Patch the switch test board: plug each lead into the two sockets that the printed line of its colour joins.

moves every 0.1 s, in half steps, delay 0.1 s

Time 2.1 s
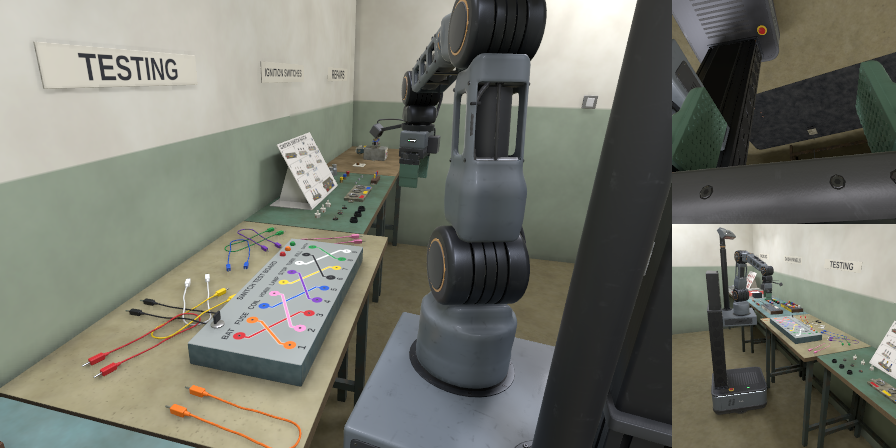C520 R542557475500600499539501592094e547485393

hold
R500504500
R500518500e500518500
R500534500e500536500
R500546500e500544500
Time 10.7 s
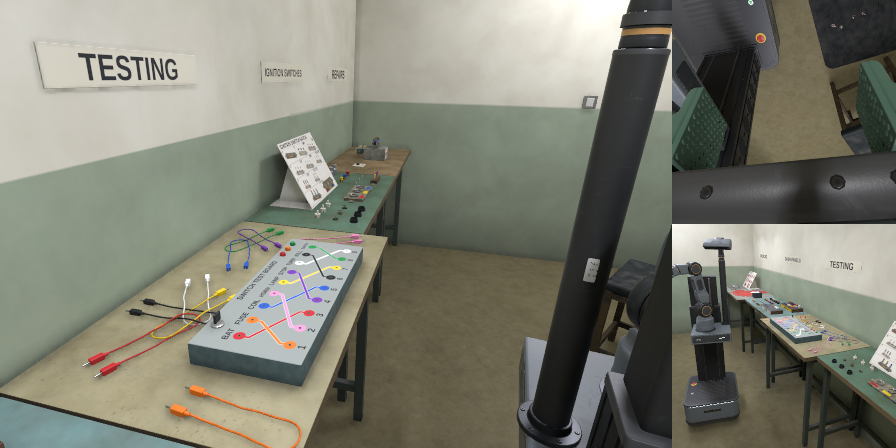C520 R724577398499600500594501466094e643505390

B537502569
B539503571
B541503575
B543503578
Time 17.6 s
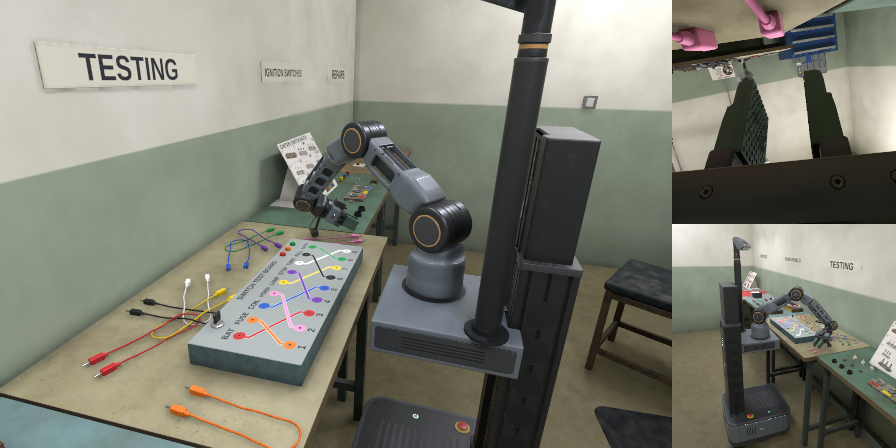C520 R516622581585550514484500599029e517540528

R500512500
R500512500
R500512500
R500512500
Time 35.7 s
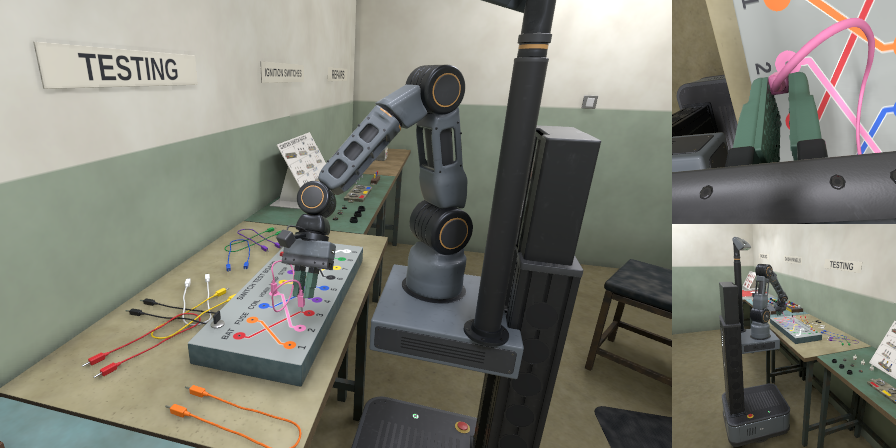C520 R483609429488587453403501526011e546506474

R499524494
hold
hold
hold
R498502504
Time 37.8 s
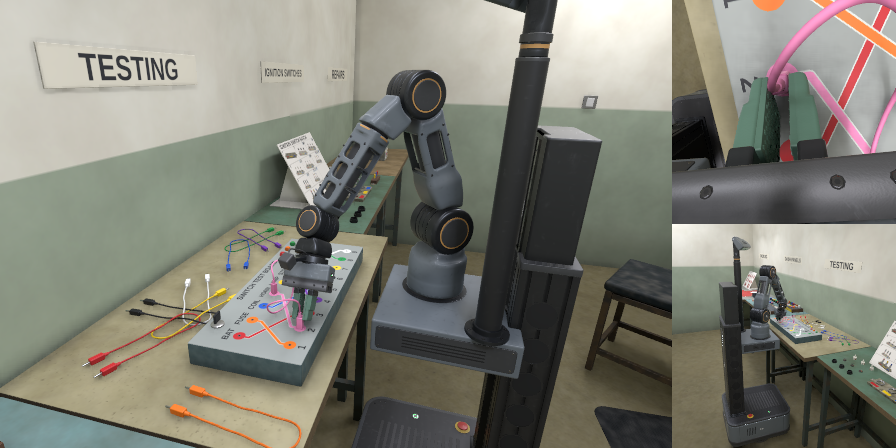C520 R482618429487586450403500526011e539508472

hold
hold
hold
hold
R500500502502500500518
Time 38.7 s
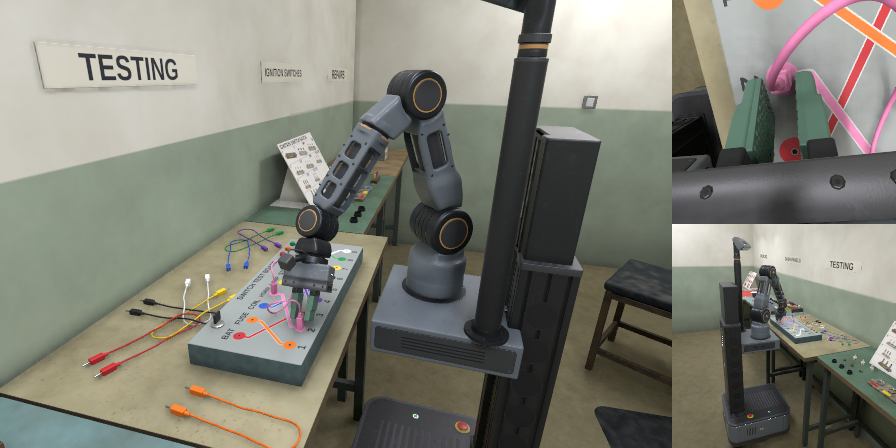C520 R482618429487586451403500526028e539508472

hold
R502494504
R514470519
R532448531
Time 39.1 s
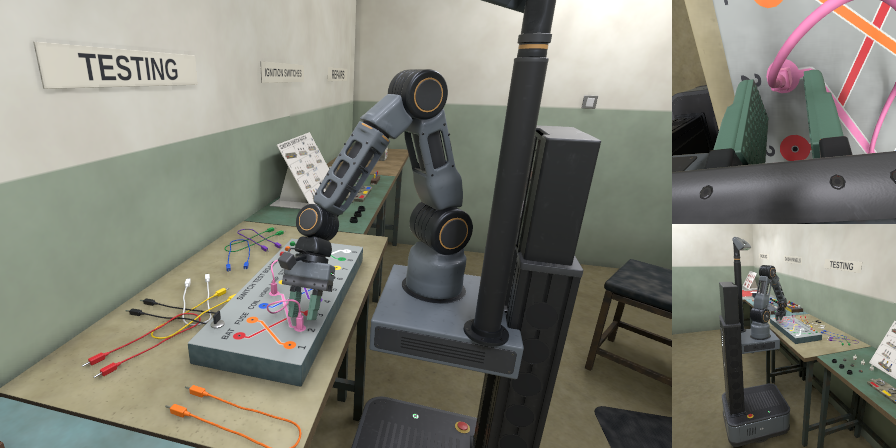C520 R484615431487586451403500526029e543507473

R555436528502498500500
R560438514506496501500
R532450499515488506500
R496468486523482512500
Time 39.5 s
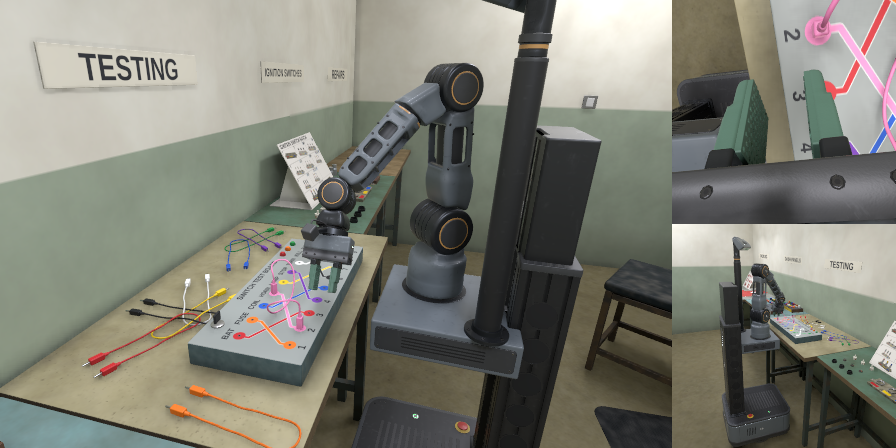C520 R493603435487588454403497523029e559505479

R472480479528480513500
R465486476528480513500
R461490476528480513500
R461494476528480515500
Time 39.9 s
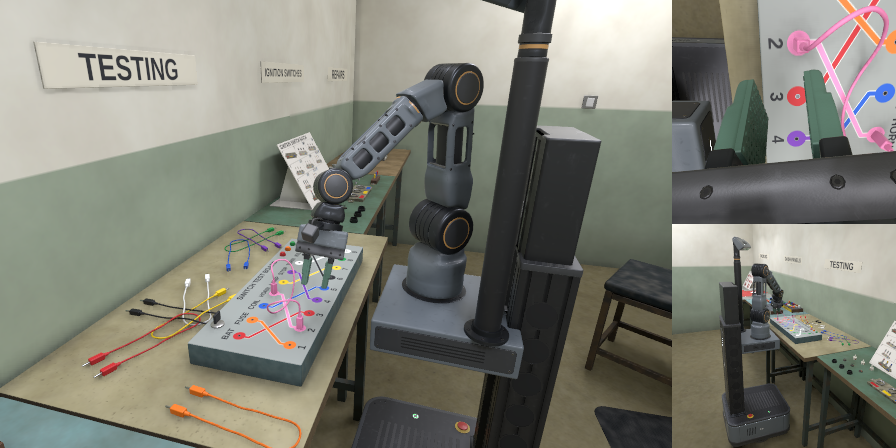C520 R486599429483595472401483504029e557505478

R461494478528480515500
R461494478526480515500
R463496476526480515500
R463496476528480515500
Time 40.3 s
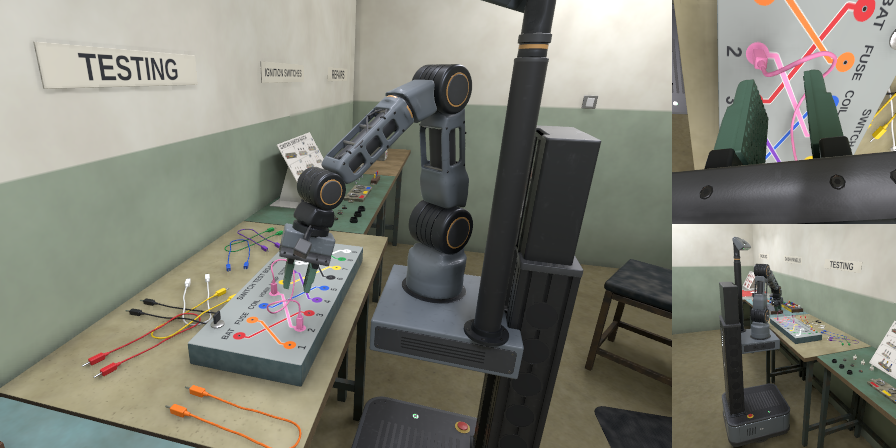C520 R478598424475596489405473484029e550506472

R463496476528480513500
R461496474528480513500
R463496474528480515500
R465496474526480515500
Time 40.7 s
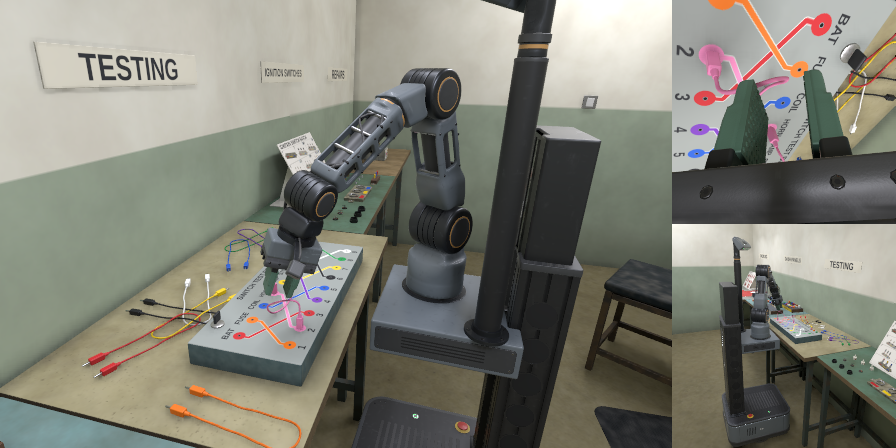C520 R470597418466594505412469464029e543508465

R463500474526480515500
R463506474528480515500
R463514474528480513500
R463520472526480513500
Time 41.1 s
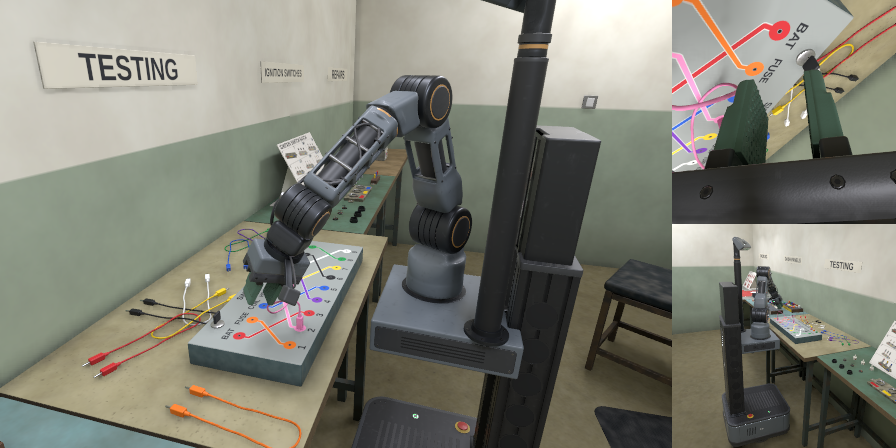C520 R462598413454587517423470444029e537512456

R465526472526480515500
R467526473528480515500
R465528472528480515500
R465530472526480515500
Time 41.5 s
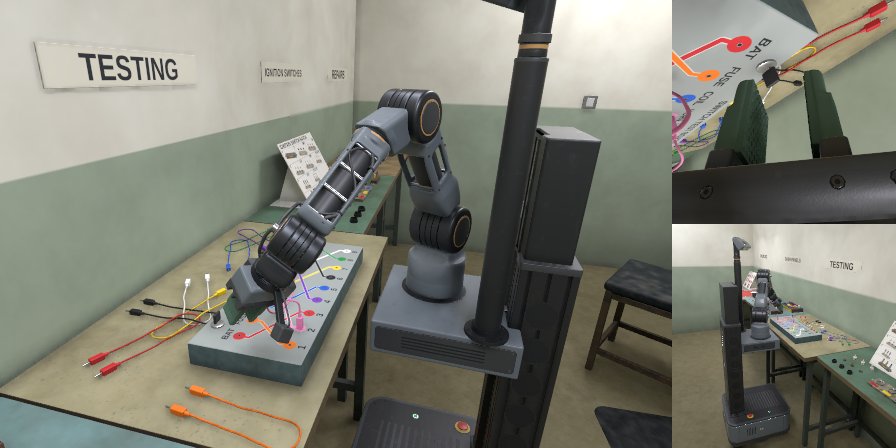C520 R454604406442577526436476427029e531519446

R467530471526480515500
R466530469528480515500
R464532470528480513500
R466536469526478513500
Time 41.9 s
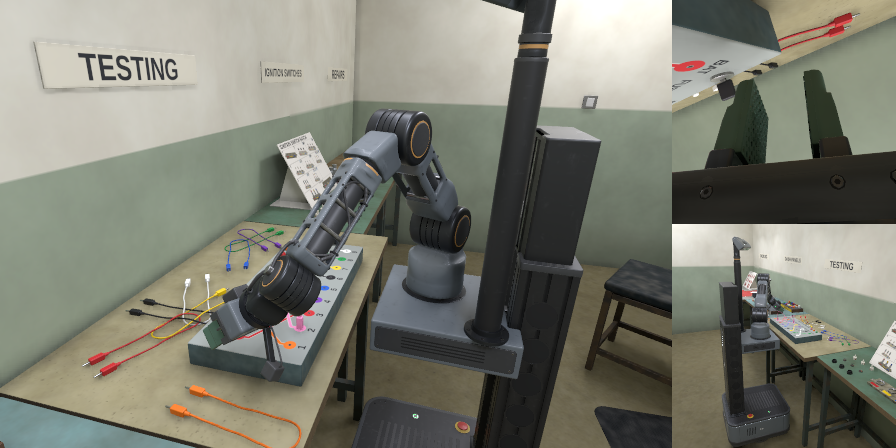C520 R446612400430564531450486414029e525528437

R467540471526478515500
R471544473526482513500
R478546480519486510500
R487540487511490507500
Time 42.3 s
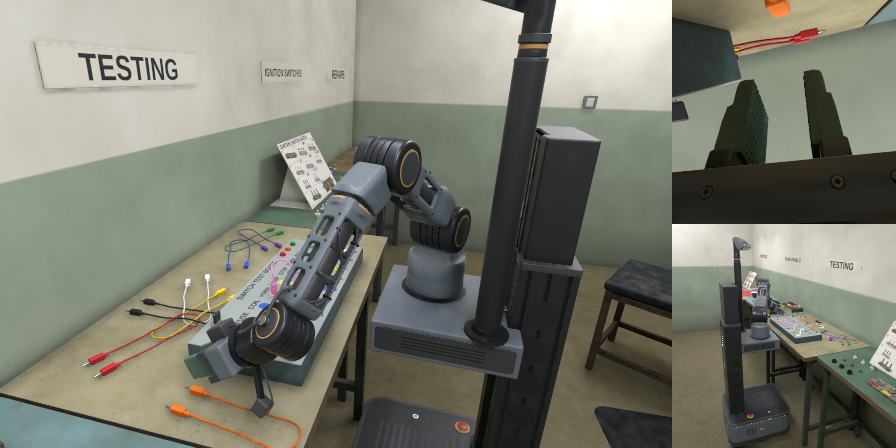C520 R440621394420551531463499407029e520540429

R493522495504494504500
R498506498
hold
hold
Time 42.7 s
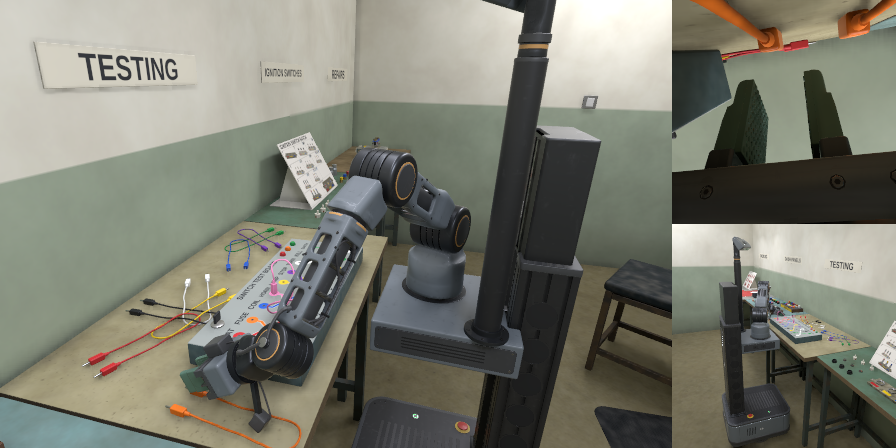C520 R439624393418550530466500406029e519542428

R500502500
R502506500
R504508502
R506510501
R504510502
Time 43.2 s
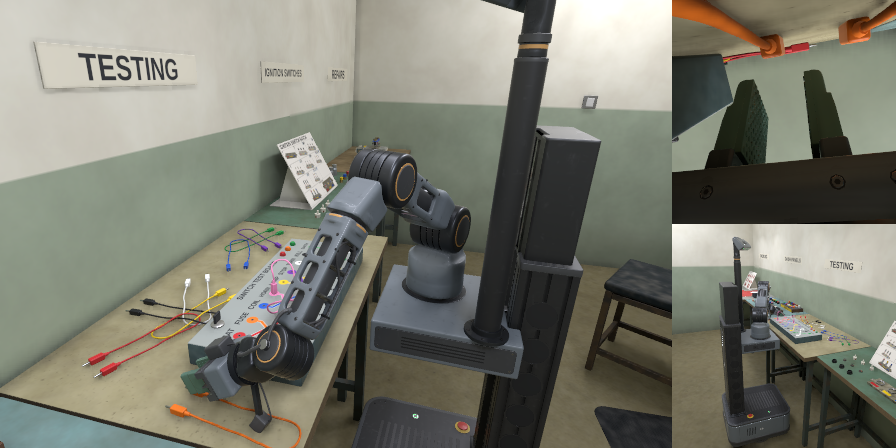C520 R440625393418550530466500406029e519543427

R500512500
R500512500500502500500
R500510500
R500510500
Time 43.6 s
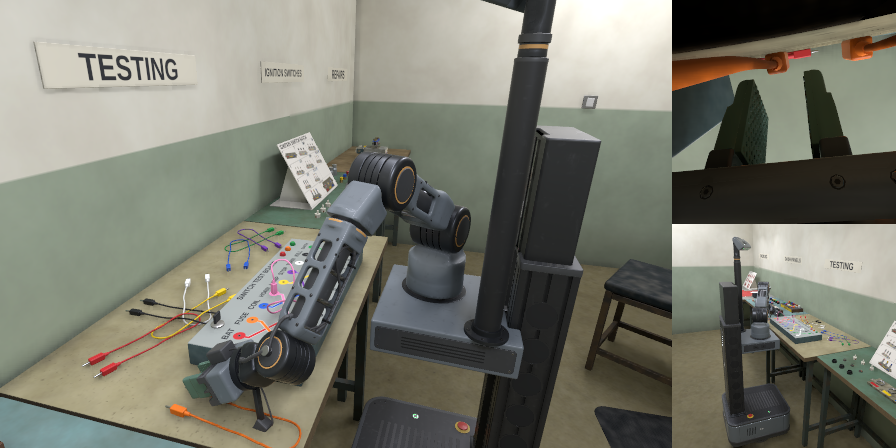C520 R440628393419550530465500406029e519544427

R500512500
R500512500
R500510500
R500510500
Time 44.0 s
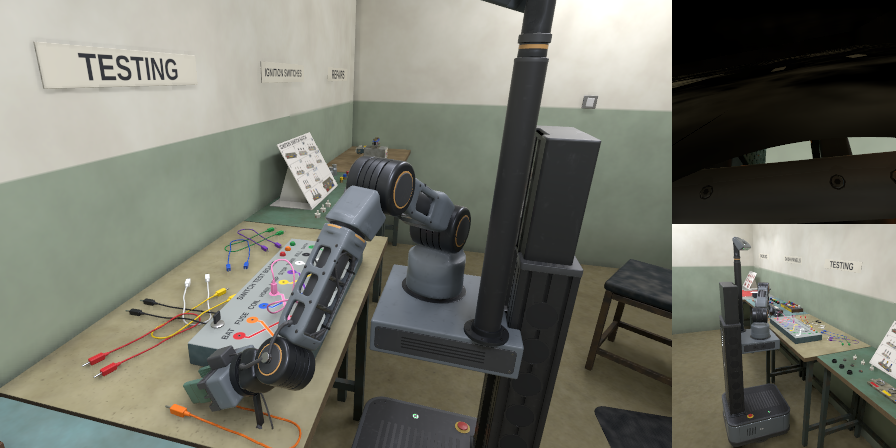C520 R440630393419550530465500406029e518546426

R500512500
R500500500
hold
hold
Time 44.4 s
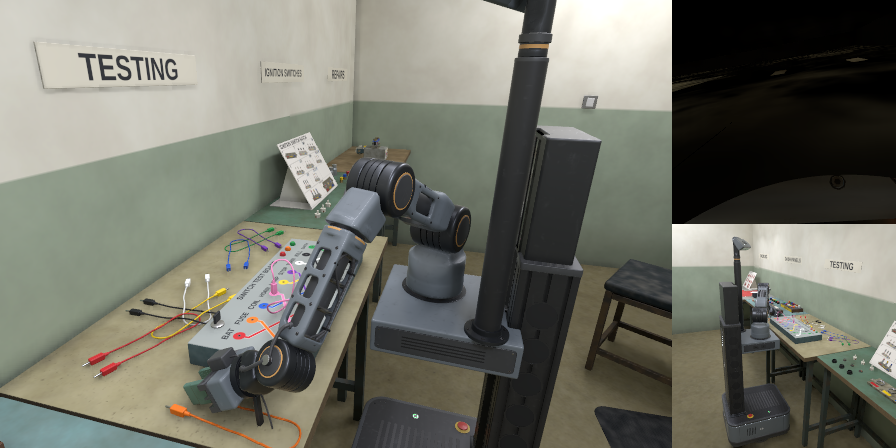C520 R440630393419549531465500406029e518546426

hold
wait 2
R498500502
R498500502500500500471
hold
